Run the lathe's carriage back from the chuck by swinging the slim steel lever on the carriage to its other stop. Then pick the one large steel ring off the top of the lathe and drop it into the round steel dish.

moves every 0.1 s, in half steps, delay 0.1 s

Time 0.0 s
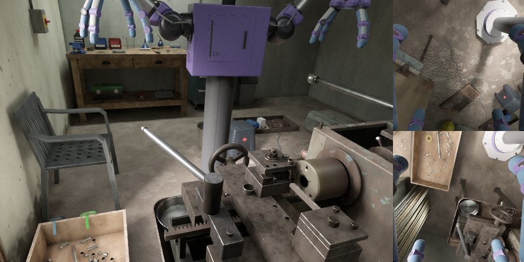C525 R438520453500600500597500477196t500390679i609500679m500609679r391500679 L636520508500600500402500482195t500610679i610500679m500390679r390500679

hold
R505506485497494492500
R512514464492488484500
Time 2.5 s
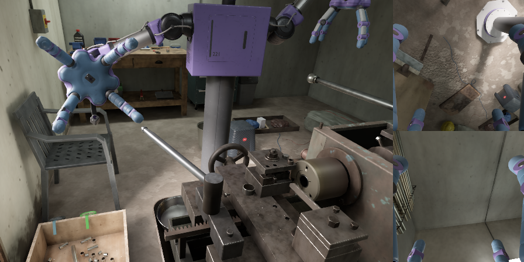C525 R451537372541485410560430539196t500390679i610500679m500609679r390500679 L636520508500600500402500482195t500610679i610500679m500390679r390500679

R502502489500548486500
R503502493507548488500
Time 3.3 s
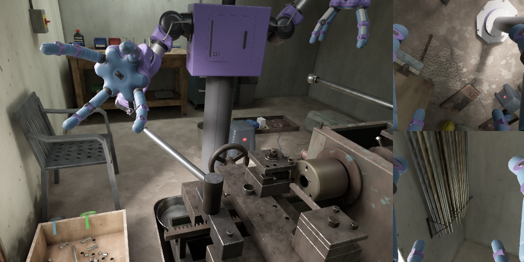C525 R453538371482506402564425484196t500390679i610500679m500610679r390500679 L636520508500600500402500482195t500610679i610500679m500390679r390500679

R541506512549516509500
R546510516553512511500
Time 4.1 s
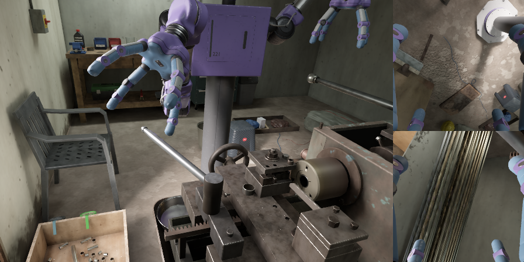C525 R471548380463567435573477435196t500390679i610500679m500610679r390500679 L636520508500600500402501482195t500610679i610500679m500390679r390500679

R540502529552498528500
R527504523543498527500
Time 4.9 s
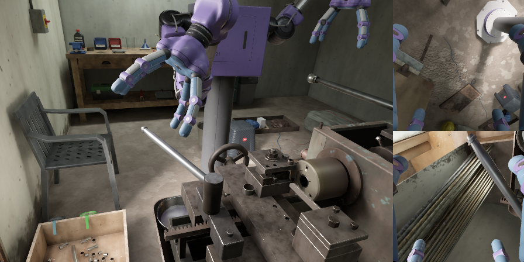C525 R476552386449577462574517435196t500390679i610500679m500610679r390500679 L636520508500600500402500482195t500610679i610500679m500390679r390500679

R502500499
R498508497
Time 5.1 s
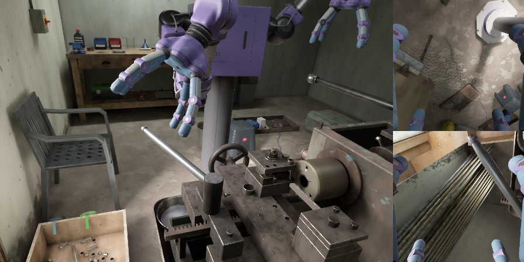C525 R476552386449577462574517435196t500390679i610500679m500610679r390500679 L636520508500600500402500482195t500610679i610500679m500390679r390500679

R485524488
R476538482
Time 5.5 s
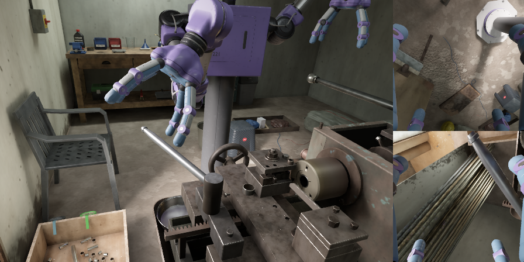C525 R473558383449577462574517435196t500390679i610500679m500610679r390500679 L636520508500600500402500482195t500610679i610500679m500390679r390500679

R479516483500496500500
R479508475499490498500
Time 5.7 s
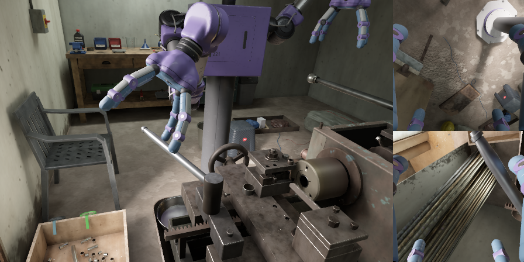C525 R471560381449577462575518436196t500390679i610500679m500610679r390500679 L636520508500600500402500482195t500610679i610500679m500390679r390500679

R476504463501480497500
R468502447502468499500
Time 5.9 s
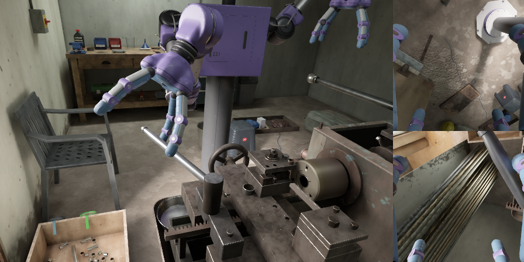C525 R469561378452578460578517439196t500390679i616500676m500610679r390500679 L636520508500600500402500482195t500610679i610500679m500390679r390500679

R461502428502458499500i489499505
R461502413502450499500i485499506
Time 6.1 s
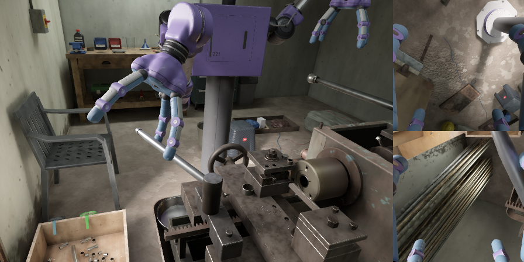C525 R466561372458579455585517450196t500390679i621501674m500610679r390500679 L637520508500600500402500482195t500610679i610500679m500390679r390500679

R468502406502446499500i483498507
R476502408499448498500i480498508
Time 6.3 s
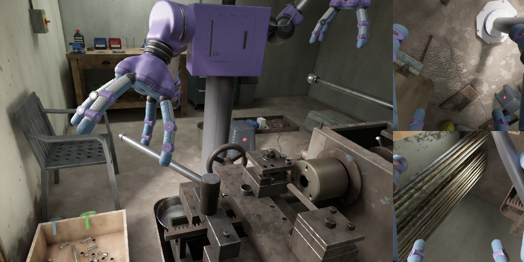C525 R462562362467581451593517467196t500390679i621502674m500610679r390500679 L636520508500600500402500482195t500610679i610500679m500390679r390500679

R486500416499452498500i479497508
R493498423499456498500i478497508
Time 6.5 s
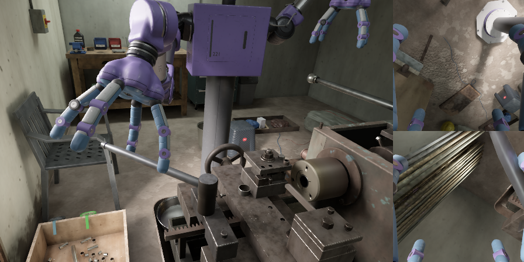C525 R461562353477582447597517484196t500390679i618502675m500610679r390500679 L636520508500600500402500482195t500610679i610500679m500390679r390500679

R500498431497460499500i478497508
R504498440497464499500i478496508
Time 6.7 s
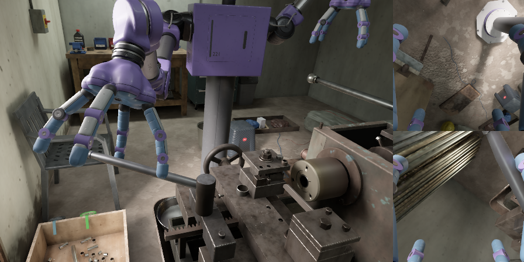C525 R461563345486583446599516499196t500390679i615501677m500610679r390500679 L636520508500600500402500482195t500610679i610500679m500390679r390500679

R509496447497468499500i479496507
R511496450497472499500i480497506
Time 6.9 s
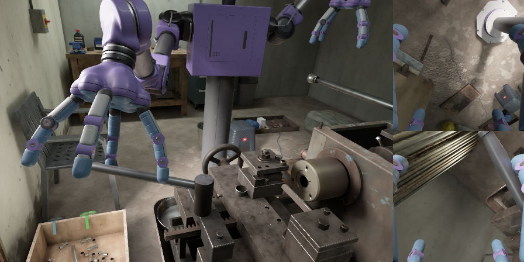C525 R461563340493583445598516512196t500390679i611501679m500610679r390500679 L636520508500600500402500482195t500610679i610500679m500390679r390500679

R512496456498474501500i481497505
R513496461498476501500
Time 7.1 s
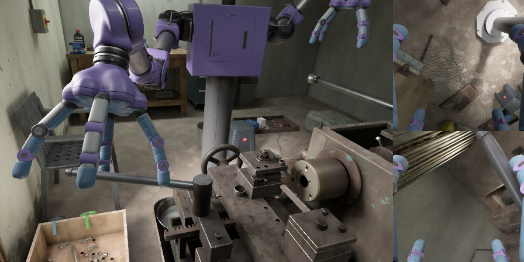C525 R463563335499583445597516521196t500390679i610500679m500610679r390500679 L636520508500600500402500482195t500610679i610500679m500390679r390500679

R513496465497482499500
R512494471497486499500
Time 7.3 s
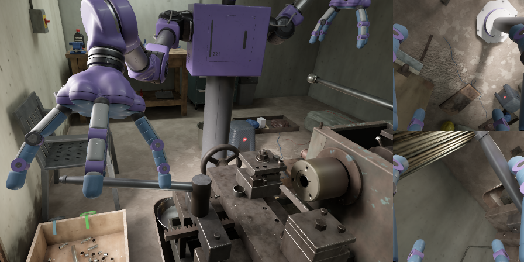C525 R464564331503584445595516529196t500390679i608500680m500610679r390500679 L636520508500600500402500482195t500610679i610500679m500390679r390500679

R511494476i485497504
R508494483
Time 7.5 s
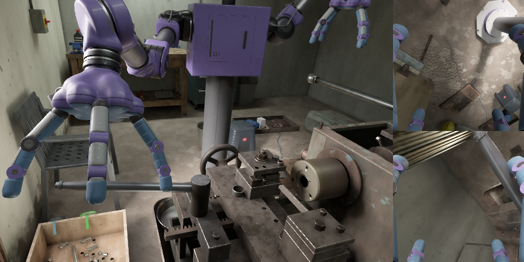C525 R465564329505584446593515532196t500390679i607500680m500610679r390500679 L636520508500600500402500482195t500610679i610500679m500390679r390500679

Ri486498504
R506494494
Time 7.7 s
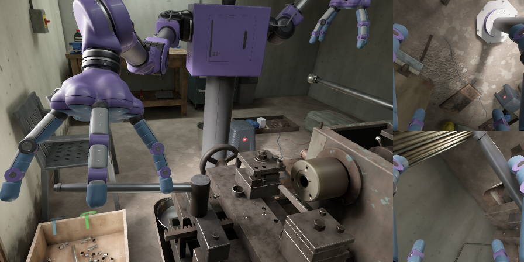C525 R465564327505584446593515532196t500390679i609499679m500610679r390500679 L636520508500600500402500482195t500610679i610500679m500390679r390500679

hold
Ri485498505
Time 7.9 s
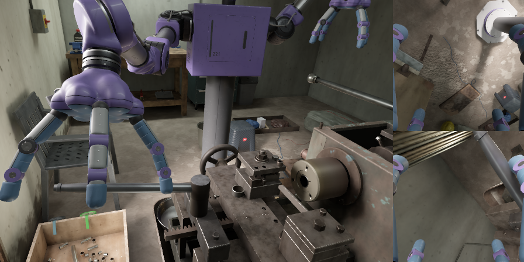C525 R465564327505584446593515532196t500390679i609500679m500610679r390500679 L636520508500600500402500482195t500610679i610500679m500390679r390500679

R503494498
R503494505
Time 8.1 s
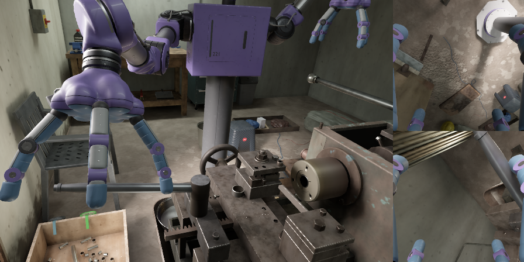C525 R465564327505584445593515532196t500390679i610499679m500610679r390500679 L636520508500600500402500482195t500610679i610500679m500390679r390500679

R500492512
R499488517i486499504
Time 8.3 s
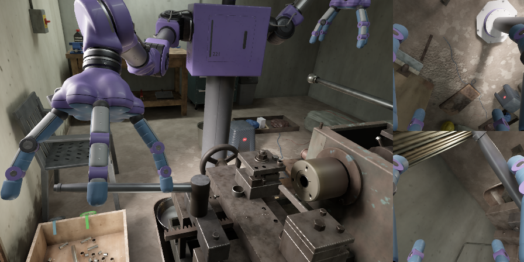C525 R465563328505583445593516532196t500390679i607499680m500610679r390500679 L636520508500600500402500482195t500610679i610500679m500390679r390500679

R500480522i489499503
R500474526i493500502
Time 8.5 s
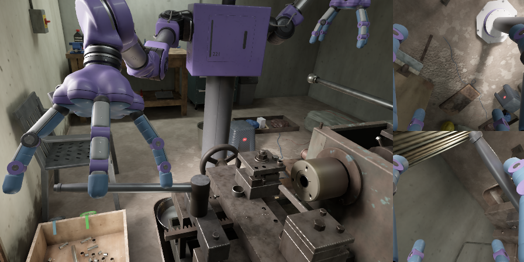C525 R465562330505583445593516532196t500390679i601498682m500610679r390500679 L636520508500600500402500482195t500610679i610500679m500390679r390500679

R500466529i499501500
R499458532i510502497
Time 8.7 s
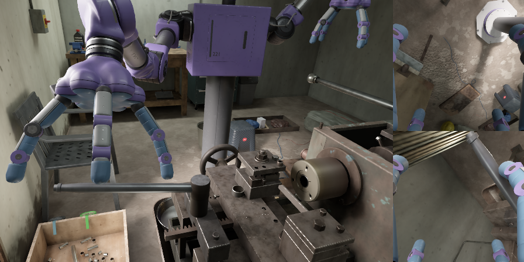C525 R465559333505583444593516532196t500390679i596498683m500610679r390500679 L636520508500600500402500482195t500610679i610500679m500390679r390500679

R513464535503494505500i512502496
R547488536505482516500i511501496
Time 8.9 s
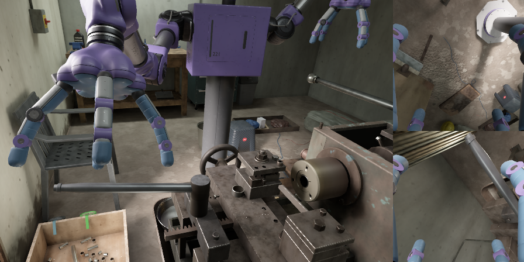C525 R464554337505583444593516533196t500390679i601499682m500610679r390500679 L636520508500600500402500482195t500610679i610500679m500390679r390500679

R581512533507470522500
R602528529507464522500
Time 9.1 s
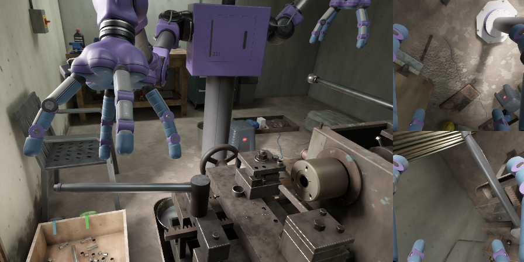C525 R471554340504584446589522541196t500390679i608500679m500610679r390500679 L636520508500600500402500482195t500610679i610500679m500390679r390500679

R608536528507464522500
R605540530504464521500
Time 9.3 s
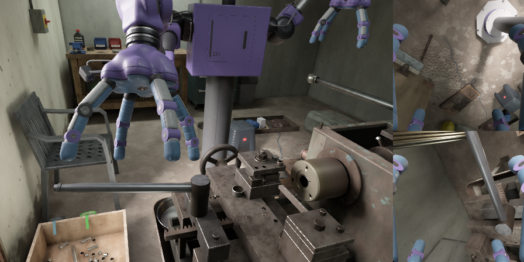C525 R482557343504586448580528553196t500390679i610500679m500610679r390500679 L636520508500600500402500482195t500610679i610500679m500390679r390500679

R604544535504462521500
R600544540502460522500
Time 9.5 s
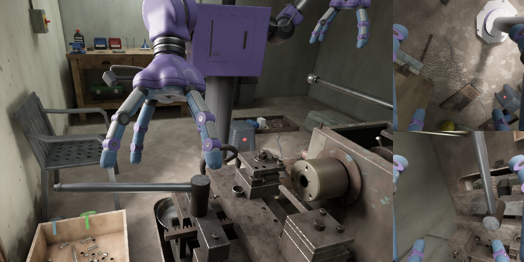C525 R493562347504587450570533564196t500390679i610500679m500610679r390500679 L636520508500600500402500482195t500610679i610500679m500390679r390500679

R597542540502462522500
R588542533501466521500
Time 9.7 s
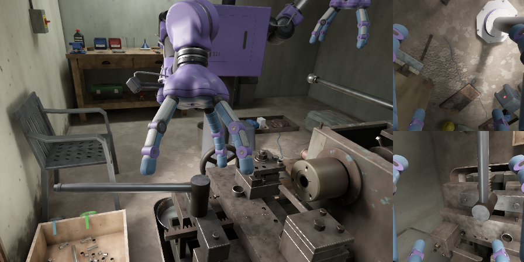C525 R504566351504587451556538573196t500390679i610500679m500610679r390500679 L636520508500600500402500482195t500610679i610500679m500390679r390500679

R572542523500474514500
R545544511500486507500
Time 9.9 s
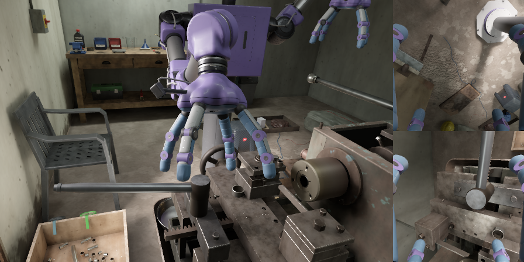C525 R513571354504588452544542579196t500390679i610500679m500610679r390500679 L636520508500600500402500482195t500610679i610500679m500390679r390500679

R521534503
R506518498
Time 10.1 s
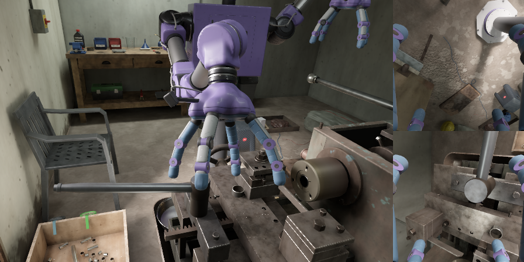C525 R517575355503588452540543581196t500390679i610500679m500610679r390500679 L636520508500600500402500482195t500610679i610500679m500390679r390500679

hold
hold
